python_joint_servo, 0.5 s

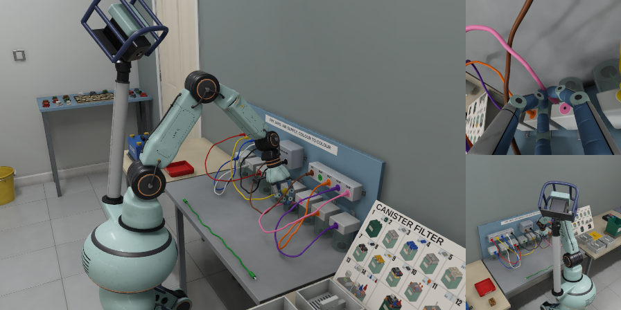R joints 7 19 109 -33 35 1, 473 -141 120, 14 -35 -93, 94 33 2, 0, tips 0 1 146, 11 9 146, -8 4 149. Torso joints 215. Base. Camera -397 -1257 871, 46 81 -37, 87 -49 0
arm.servo_j([0.116, 0.339, 1.901, -0.577, 0.612, 0.012])
arm.gripper.move(0.000)
arm.move_thumb(0.000, 0.001, 0.146)
arm.move_index(0.011, 0.009, 0.146)
arm.move_middle(-0.008, 0.004, 0.149)
torso.move(0.215)
base.move(0.000, 0.000, 0.000)

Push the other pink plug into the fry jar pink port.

arm.servo_j([0.131, 0.360, 1.890, -0.587, 0.593, 0.010])
arm.gripper.move(0.025)
arm.move_thumb(0.000, 0.019, 0.133)
arm.move_index(-0.014, -0.008, 0.128)
arm.move_middle(0.022, -0.013, 0.123)
